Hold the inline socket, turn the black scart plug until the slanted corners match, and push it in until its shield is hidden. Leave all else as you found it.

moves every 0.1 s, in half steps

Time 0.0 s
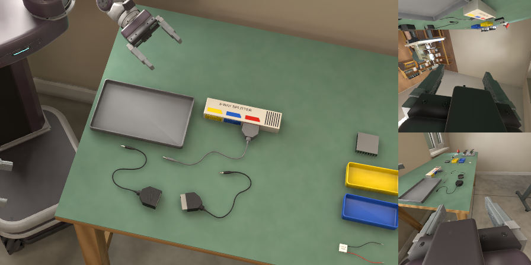C560 R405874423596528499503488401094e349790418 L497870521569507428570467563094e480804583

R498498501500500500482 L498498501
R513504502501502504500
R540510506503506510500
R569516511504510513500
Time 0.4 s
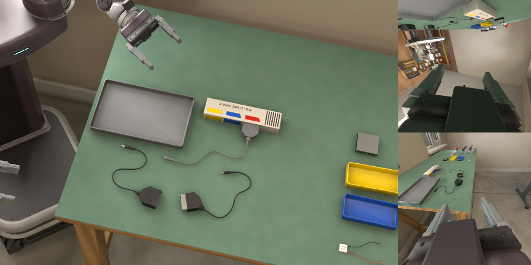C560 R411876424594533497500490401076e354789419 L497870521569507428570467563094e480804583

R589520515506514517500
R598522517507514521500
R600522518507514521500
R600520518507514521500
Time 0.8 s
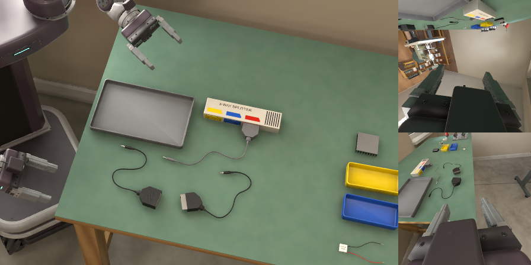C560 R430880427589544491493494400076e379787430 L497870521569507428570467563094e480804583

R599520519506514519500
R600520518506514519500
R600522516507514521500
R600522516507516521500
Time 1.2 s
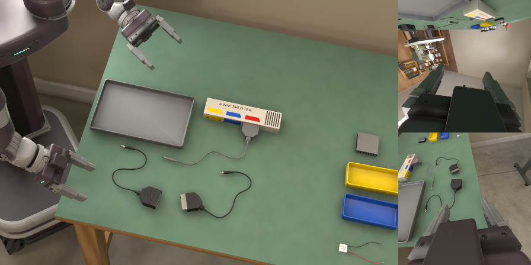C560 R455886432580558485482498402076e397785445 L497870521569507428570467563094e480804583

R602524515507516521500
R597528515507516521500
R596530511507516523500
R585530510507514521500
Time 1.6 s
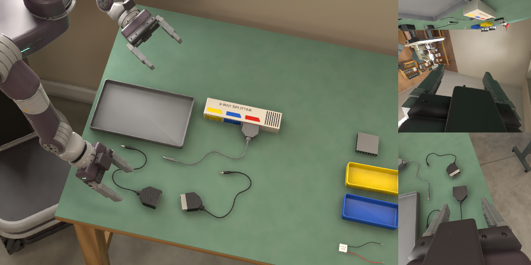C560 R477893435568571480471500404076e408789457 L497870521569507428570467563094e480804583

R565526506506512519500
R541518504504508513500
R521510501502504506500
R509504501501502502500
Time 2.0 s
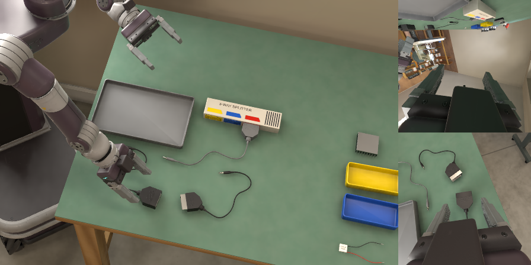C560 R485897435560577479467500406076e412796461 L497870521569507428570467563094e480804583

hold
hold
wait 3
R495496497
hold
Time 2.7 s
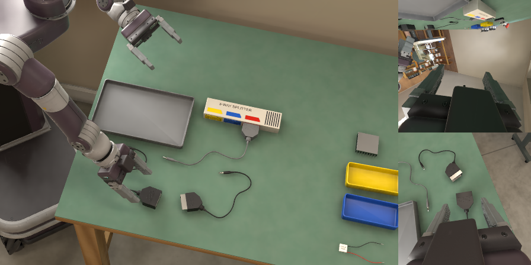C560 R485897435560577479466500406076e412796461 L497870521569507428570467563094e480804583

hold
R499500498
R508512498500502500500
R517526494
